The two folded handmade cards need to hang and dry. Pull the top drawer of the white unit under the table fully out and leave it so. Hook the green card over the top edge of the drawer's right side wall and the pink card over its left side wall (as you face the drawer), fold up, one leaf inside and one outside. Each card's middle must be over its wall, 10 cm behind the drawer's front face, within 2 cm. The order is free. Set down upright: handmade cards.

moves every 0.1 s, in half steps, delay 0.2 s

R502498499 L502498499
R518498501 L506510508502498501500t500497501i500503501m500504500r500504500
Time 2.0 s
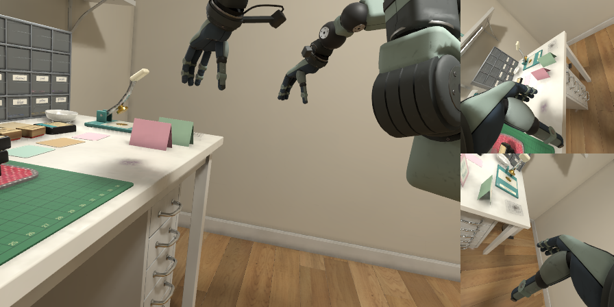C512 R548509507499600500444500583081t513490603i518589604m503590605r489590602e626442467 L490505420500600500557500418080t513510603i518411604m503411605r489410602e563432400

R543498505 L510526522506496502500t500493501i500507501m500507500r500507500
R570498509 L517544541510496503500t500490501i500510501m500510500r500510500
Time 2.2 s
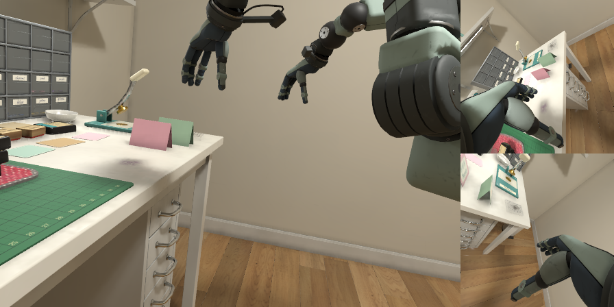C512 R549509507500600500443500583081t513490603i518589604m503590605r489590602e627441467 L490506421500600501557501418080t513510603i518412605m503411605r489411602e563432400

R595496512 L523562555511494505500t500489500i500510500m500510500r500510500
R609496514 L527572563513492506500t500490500i500510500m500511500r500511500
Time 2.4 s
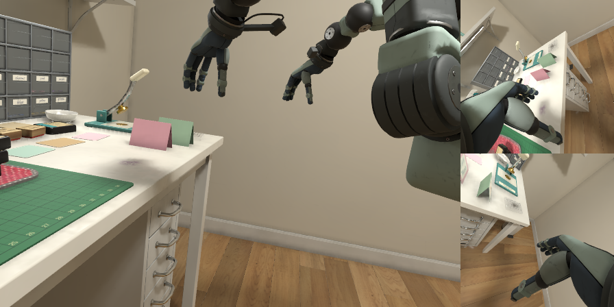C512 R556509508499600500444500583081t513490603i518589604m503590605r489590602e633439469 L491510425499600504558504419072t513503605i518419606m503418605r489417602e563433403

R612498516 L526578565513490504500t500490500i500510500m500511500r500511500e492524541
R615498514 L524580566515490505500t500489500i500510500m500511500r500511500e482520530
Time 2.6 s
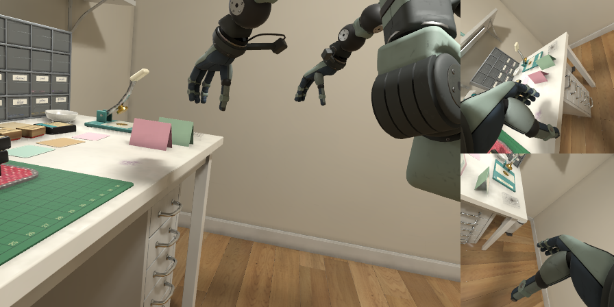C512 R567509510499600500444500583081t513490603i518589604m503590605r489590602e644438470 L494518432497600508560508421059t513497605i518425606m503424605r490424602e563436409

R615496514 L522582565517490505500t500498500i500499500m500501500r500505500e472520525
R613496514e609522513 L521582563517490507500t501487498i500506499m500503499r500505500e465524527
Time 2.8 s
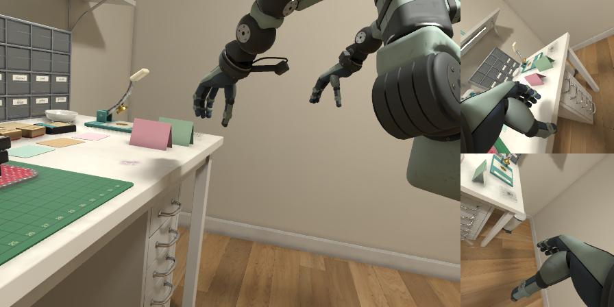C512 R579509511499600500443500582081t513490603i518589604m503590605r489590602e655437471 L496527440495599514563513424046t513491605i518432606m503431605r490431602e561438412

R611496513e615544527 L518582564517490507500t500500499i500503500m500502500r500501500e460532534
R603498513e608558531 L517580566519490508500t500498500i500505500m500505500r500503500e462542543
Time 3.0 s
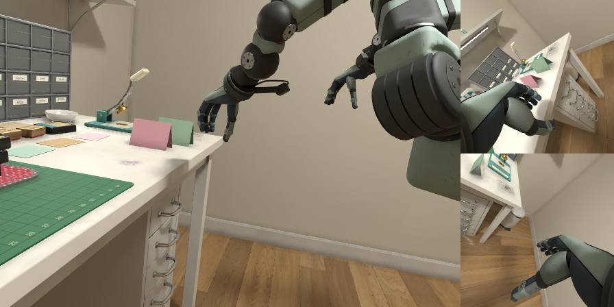C512 R591509513499600500443500582081t513490603i518589604m503590605r489590602e668439472 L498536447493598520566519427043t513487604i518432605m503432605r490434602e558440414

R591498511e592564526 L516582565519488508500t500496500i500503500m500501500e463554552
R575498506e571558520 L514584565520488508500t501478496i500512498m500505499e464568556
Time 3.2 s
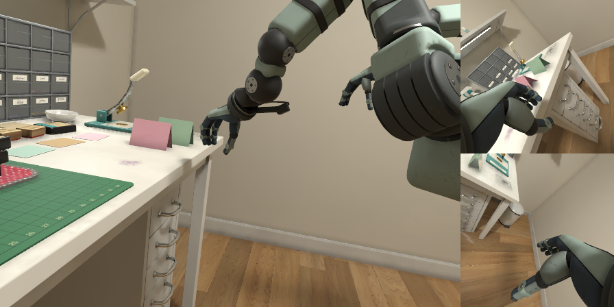C512 R602509514499600499443500582081t513490603i518589604m503590605r489590602e680445475 L500544454490596526568526431038t513486604i518435605m503435605r490435602e553444418

R560498504e552550514 L514584565520488508500t500501500i500501500m500501500e456580555
R537498501e531532509 L513584567523488507500t499506501m500501500e449598556
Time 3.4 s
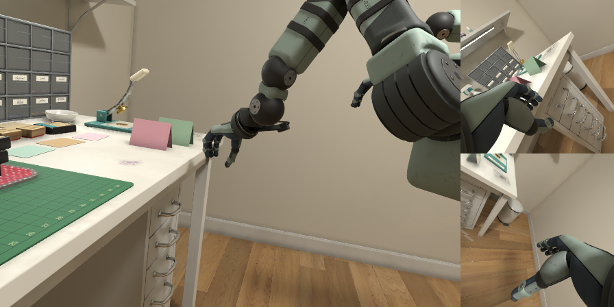C512 R608509515499600499443500582081t513490603i518589604m503590605r489590602e685449476 L502551460487594530569530435033t513482604i518438605m503435605r490436602e551447421

Re509512505 L512584569523488507500t499510502m500500501e439616548
R501498498 L511584566522488509500e445632542
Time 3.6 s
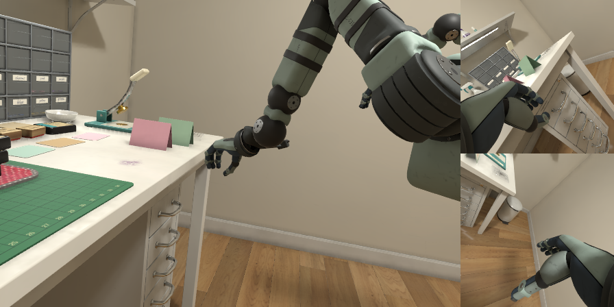C512 R615509516499600499443500582081t513490603i518589604m503590605r489590602e693456478 L504562469483590539572539442029t513480604i518439605m503437605r490437602e544461430

L509582566524486510500
L509574559522488509500
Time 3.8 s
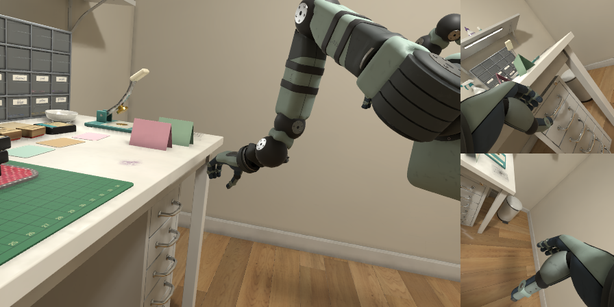C512 R615509516499600499443500582081t513490603i518589604m503590605r489590602e693457478 L505571477479587545573545449033t512483605i518438605m503437605r490437602e538474434

L509566551520490508500
L508556542517492505500
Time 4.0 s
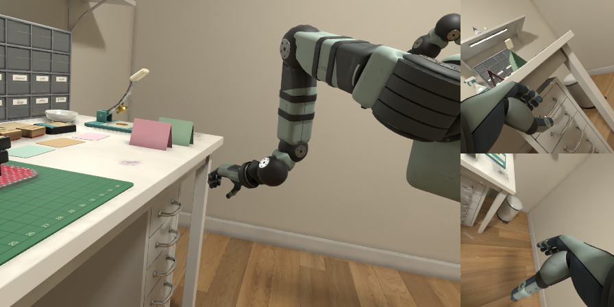C512 R615509516499600499443500582081t513490603i518589604m503590605r489590602e693457478 L506579484474582551574551456033t512484605i518438605m503437606r490437602e536488438

L505544533513492504500
L502526521510494503500
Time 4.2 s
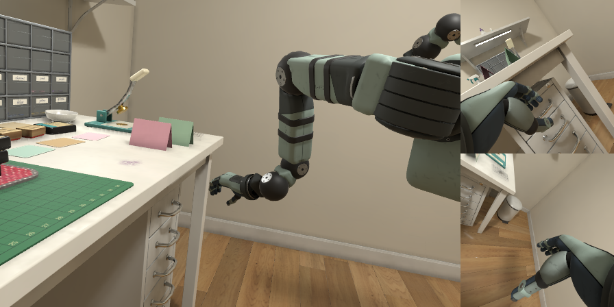C512 R615509516499600499443500582081t513490603i518589604m503590605r489590602e693457478 L507585489471578555574555462033t512484605i518438605m503437606r490437602e537499439

L502510507
hold
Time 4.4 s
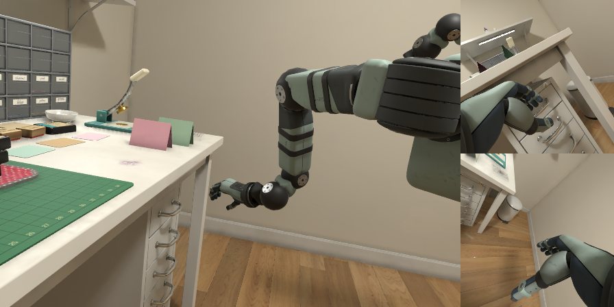C512 R615509516499600499443500582081t513490603i518589604m503590605r489590602e693456478 L507588491468576557575557466033t512484605i518438605m503437606r490437602e538505439

L501498498
hold
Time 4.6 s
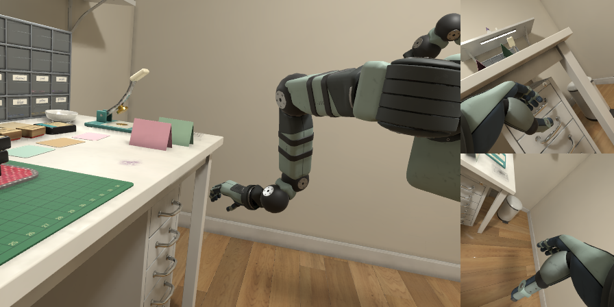C512 R615509516499600499443500582081t513490603i518589604m503590605r489590602e693456478 L507588491468575557575557466033t512484605i518438605m503437606r490437602e538505439

hold
hold
R501496496
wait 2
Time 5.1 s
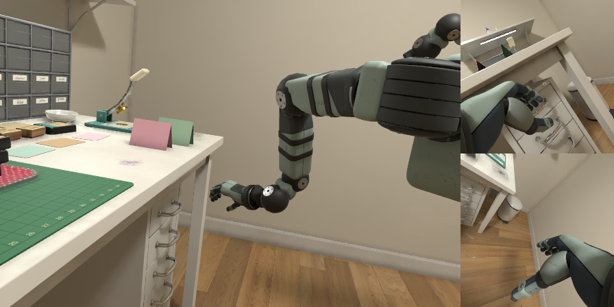C512 R615509516499600499443500582081t513490603i518589604m503590605r489590602e693456478 L507589491468575557575557466033t512484605i518438605m503437606r490437602e538505439

L497498497
R499498498 L478502497
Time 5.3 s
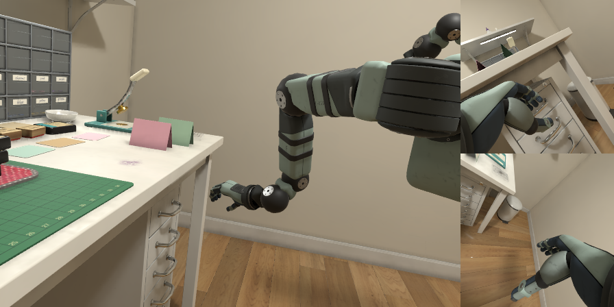C512 R615508516499600499443500582081t513490603i518589604m503590605r489590602e693456478 L507588491468575557575557466033t512484605i518438605m503437606r490437602e538505439

L454508499
L432512502
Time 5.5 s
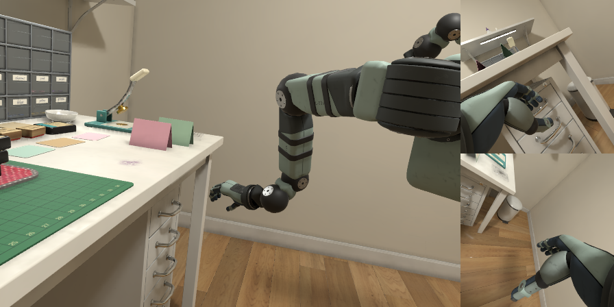C512 R615508516499600499443500582081t513490603i518589604m503590605r489590602e693456478 L505589491468575557575557466033t512484605i518438605m503437606r490437602e538505439

L415516503
L409518503
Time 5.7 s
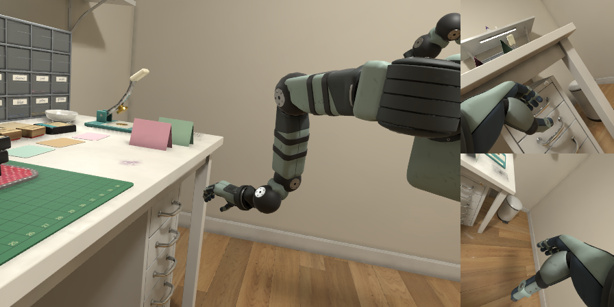C512 R615508516499600499443500582081t513490603i518589604m503590605r489590602e693456478 L498590492468575557575557466033t512484605i518438605m503437606r490437602e536505439

L412520507
L429528514
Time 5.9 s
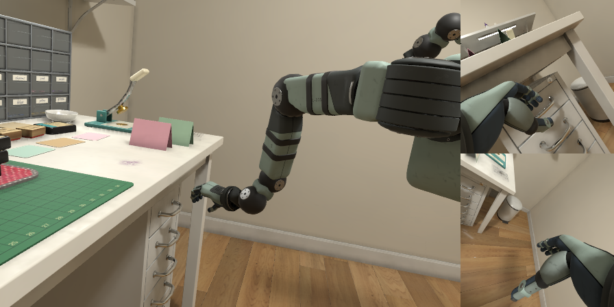C512 R615508516499600499443500582081t513490603i518589604m503590605r489590602e693456478 L488592492468575558575558466033t512484605i518438605m503437606r490437602e535507438

L447532522
L468532524
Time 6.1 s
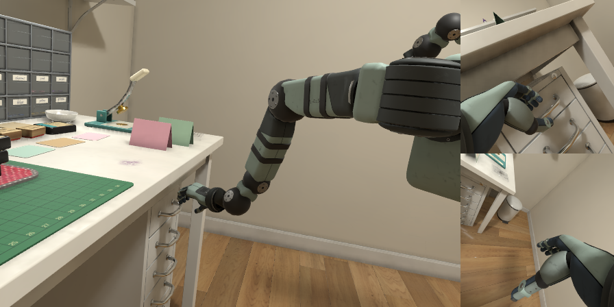C512 R615508516499600499443500582081t513490603i518589604m503590605r489590602e693456478 L482594493468575558575558466033t512484605i518438605m503437606r490437602e534509437

L481526519
L491514510
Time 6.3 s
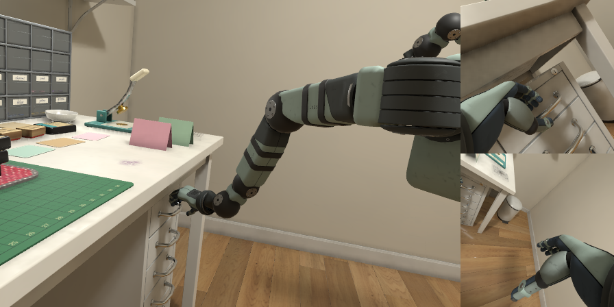C512 R615508516499600499443500582081t513490603i518589604m503590605r489590602e693456478 L476599496468575557575558466033t512484605i518438605m503437606r490437602e533518435

hold
hold
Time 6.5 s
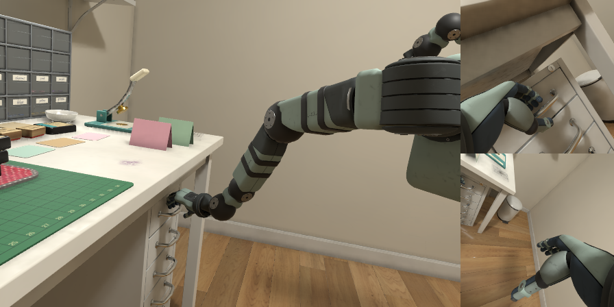C512 R615508516499600499443500582081t513490603i518589604m503590605r489590602e693456478 L475601498468575557575557466033t512484605i518438605m503437606r490437602e533521434

L501498498
Lt500497500i500502500m500502500r500502500
Lt500494500i500505500m500506500r500505500
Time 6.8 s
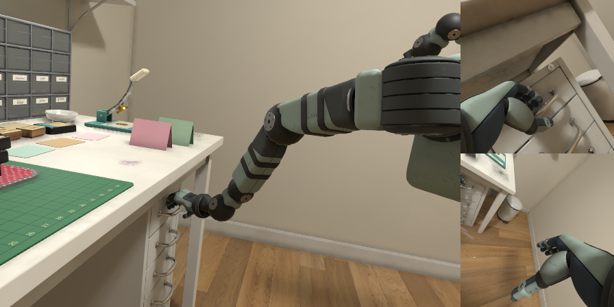C512 R615508516499600499443500582081t513490603i518589604m503590605r489590602e693456478 L475601498468575557575558467033t512484605i518438605m503437606r490437602e533521434

Lt500494500i500505500r500505500
Lt500495500i500505500m500506500r500505500
Lt500495500i500505500m500506500r500505500
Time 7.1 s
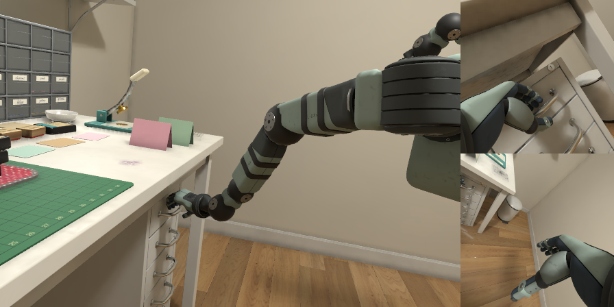C512 R615508516499600499443500582081t513490603i518589604m503590605r489590602e693456478 L475601498468575557575558467026t512480605i518441605m503441606r490440602e533521434

Lt500496500i500505500m500506500r500505500
Lt500495500i500506500m500506500r500505500
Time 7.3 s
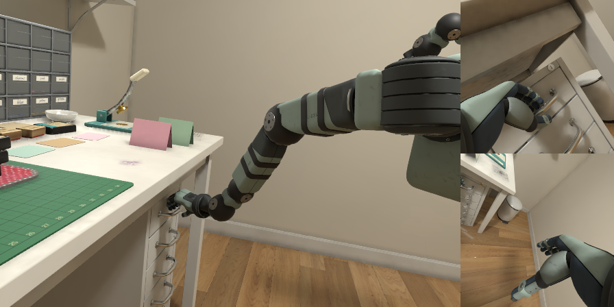C512 R615508516499600499443500582081t513490603i518589604m503590605r489590602e693456478 L475601498468575557575558467020t513477605i518444605m503445606r490443602e533521434

Lt500495500i500506500m500506500r500505500
Lt500495500i500500499m500501500r500505500
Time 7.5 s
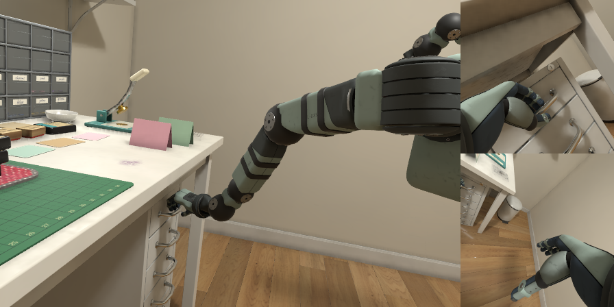C512 R615508516499600499443500582081t513490603i518589604m503590605r489590602e693456478 L475601498468575557575558467014t513474605i518447606m503448606r490446602e533521434

Lt500495500i500499499m500500499r500505500
Lt500499499i500503499m500503498r500506500
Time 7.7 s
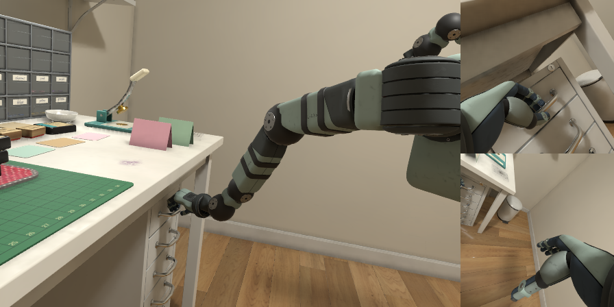C512 R615508516499600499443500582081t513490603i518589604m503590605r489590602e693456478 L475601498467575557575558467009t513471605i518449606m503450606r490449602e533521434

Lt501485494i499513497m500509497r500506500
Lt504470484i499522491m501514494r501505498
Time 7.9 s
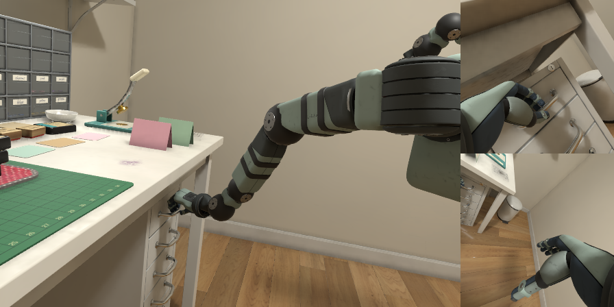C512 R615508516499600499443500582081t513490603i518589604m503590605r489590602e693456478 L475601498468575557575558467009t513470605i518447605m503449606r490452602e533521434

Lt506462475i499526487m501516492r501508496
L505502497
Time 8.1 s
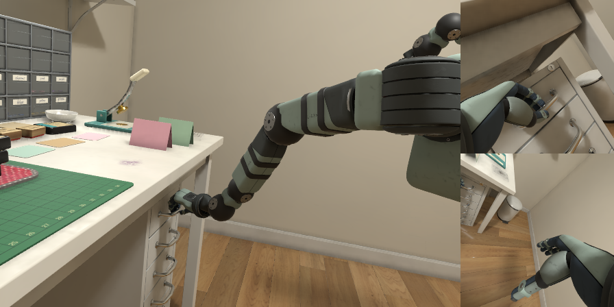C512 R615508516499600499443500582081t513490603i518589604m503590605r489590602e693456478 L475601498468575557575558467005t513469604i517450605m503451606r489455603e533521434

L523502494
L547502489t502467478m500516491r501508496
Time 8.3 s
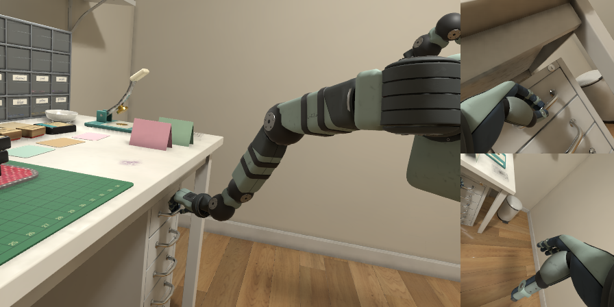C512 R615508516499600499443500582081t513490603i518589604m503590605r489590602e693456478 L475601498468575558575558467003t514467604i516451605m504451606r490455602e533521434

L576504484t503468478m499515492r502508496
L596504479
